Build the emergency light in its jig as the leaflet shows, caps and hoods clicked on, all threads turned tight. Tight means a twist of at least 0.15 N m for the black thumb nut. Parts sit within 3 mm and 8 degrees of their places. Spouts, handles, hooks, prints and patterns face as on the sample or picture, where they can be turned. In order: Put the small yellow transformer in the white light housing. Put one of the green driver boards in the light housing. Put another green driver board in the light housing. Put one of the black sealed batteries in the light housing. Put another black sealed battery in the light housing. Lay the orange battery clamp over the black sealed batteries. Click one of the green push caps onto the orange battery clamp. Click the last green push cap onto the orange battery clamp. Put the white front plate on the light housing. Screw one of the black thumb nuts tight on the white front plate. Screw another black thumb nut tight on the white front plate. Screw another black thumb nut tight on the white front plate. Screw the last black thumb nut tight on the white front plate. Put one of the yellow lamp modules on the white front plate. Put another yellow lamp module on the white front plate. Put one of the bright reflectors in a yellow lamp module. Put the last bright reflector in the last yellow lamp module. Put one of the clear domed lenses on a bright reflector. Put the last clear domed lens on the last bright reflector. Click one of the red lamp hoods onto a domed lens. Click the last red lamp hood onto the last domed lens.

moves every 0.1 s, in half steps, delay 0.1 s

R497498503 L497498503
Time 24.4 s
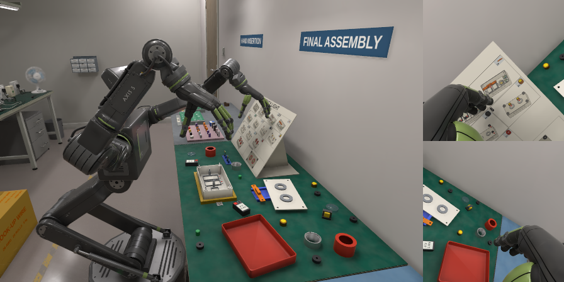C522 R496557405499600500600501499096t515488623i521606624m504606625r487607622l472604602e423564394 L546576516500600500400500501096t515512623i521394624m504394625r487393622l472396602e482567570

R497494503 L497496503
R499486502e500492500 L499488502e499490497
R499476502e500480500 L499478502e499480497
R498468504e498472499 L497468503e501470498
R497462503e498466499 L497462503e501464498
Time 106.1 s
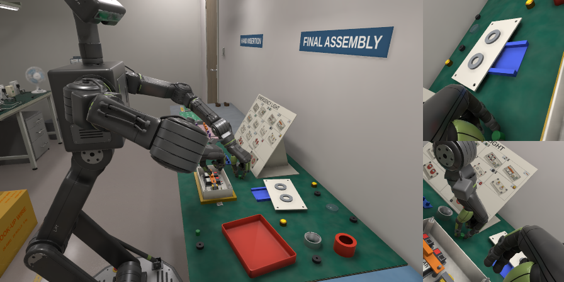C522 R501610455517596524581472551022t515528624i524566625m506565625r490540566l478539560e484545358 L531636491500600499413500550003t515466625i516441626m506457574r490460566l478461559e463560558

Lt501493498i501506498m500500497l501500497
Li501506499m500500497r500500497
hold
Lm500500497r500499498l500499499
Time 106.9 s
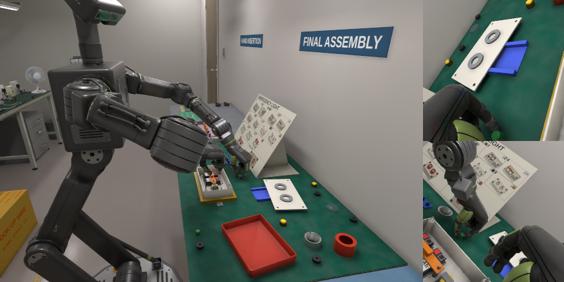C522 R501610455517596524581472551025t515526625i524569627m506563624r490540566l478539560e484545358 L531636491500600499413500550002t515465624i516441626m506456568r490459561l479460555e463560558

Rt500466500i494532499m500478459
Rt501469497i495527496m501487461
Ri494515496m501499475
Rt500492498m500501489
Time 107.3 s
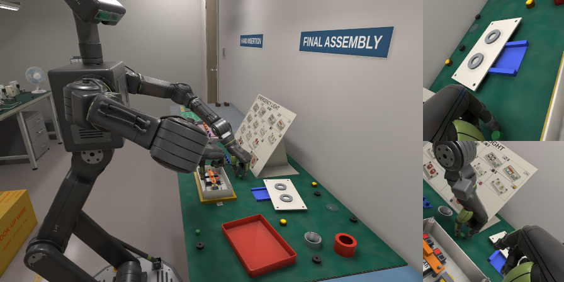C522 R501610454517596524581472551068t515490624i518603625m506543580r490540566l478539560e484545358 L531636491500600499413500550002t515465624i516441626m506456568r490459561l479460555e463560558

hold
Rm500500497
Rt500512501i500489501 L497490501500498500500
Rt500511501 L497474501500494500500
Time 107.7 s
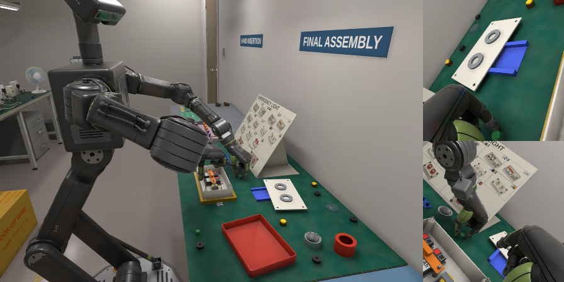C522 R501610455517596524581472551067t515490624i515602625m506543574r490540566l478539560e484545358 L531635492500600499413500549002t515465624i516441626m506456568r490459561l479460555e463560558

Rt500515501i500486501 L490460502500486500500
Rt500512500i500487500 L476454505500478500500
Rt500513500i500487500 L459454509500472500500e484488526
Rt500513500i500488500 L447456512500468500500
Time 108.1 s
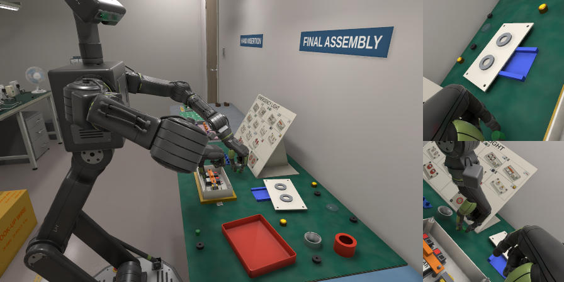C522 R501610454517596524581472551041t515508624i515584625m506543574r490540566l478539560e484545358 L526626492500600499407500536002t515465624i516441626m506456568r490459561l479460555e460557562

Rt500512500i500488500 L440460513500468500500
Rt500510500i500488500 L435466514502466501500
Rt500509500i500490500 L433474515502466501500
Rt500508500i500495500 L431476514500466500500
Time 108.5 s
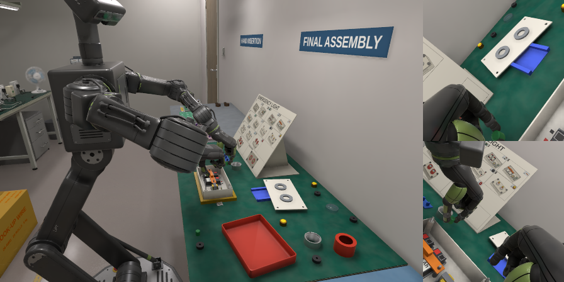C522 R501610455517595524581472551021t515521624i515570625m506543574r490540566l478539560e484545358 L513619495501600500401501511002t515465624i516441626m506456568r490459561l479460555e456558567

Rt500502499i500496499 L431482514500468500500e487506510
Rt501515496i502483495m500500498r500500498l500501498 L434490513501470503500e493504506
Rt500504499i500496499m500500501r499500500l501500500 L448504510501474503500
Rt501513497i501489497m500500498r500500498l501501498 L467518505502478501500
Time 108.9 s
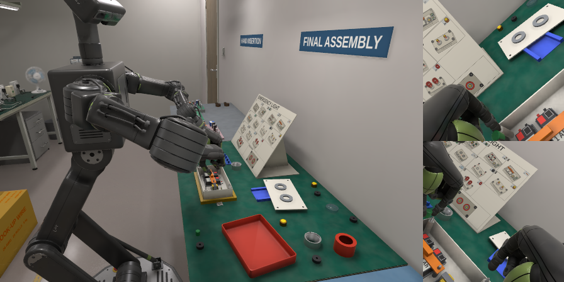C522 R501610455517596524581472551003t516532622i517558623m506543573r490540565l479539559e484545358 L500617498501600499401501488002t515465624i516441626m506456568r490459561l479460555e453560569

Rt500494502i499508503m500500501r500500501l500500501 L482520501502486501500
Ri499507502m500500501r500500501l500500501 L491510501
Rt499492502 L497502501
hold
